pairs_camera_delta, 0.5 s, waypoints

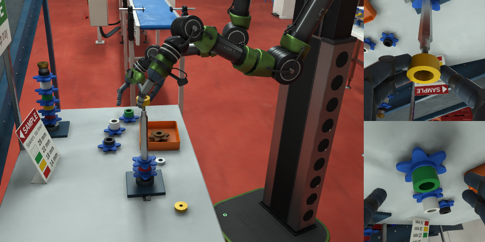R -217 -73 1729, -17 98 -11, 90 11 -41, 94, tips 0 -56 145, 12 55 147, -12 55 147. L -110 -66 1198, -45 71 54, -34 42 -84, 30, tips 0 24 145, 12 -23 146, -12 -23 146. Base. Camera 809, 3 -89 -46

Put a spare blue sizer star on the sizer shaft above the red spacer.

R: position x=+0 y=+0 z=+0 grip=-1 thumb thumb_x=+0 thumb_y=+0 thumb_z=+0 index index_x=+0 index_y=+1 index_z=+0 middle middle_x=+0 middle_y=+0 middle_z=+0 | L: position x=-3 y=+113 z=+59 rotation rx=-0.4 ry=+0.5 rz=-1.0 grip=-15 thumb thumb_x=+0 thumb_y=-15 thumb_z=-5 index index_x=+0 index_y=+10 index_z=-3 middle middle_x=+0 middle_y=+13 middle_z=-4 | base forward=+0 left=+0 turn_left=+0.0
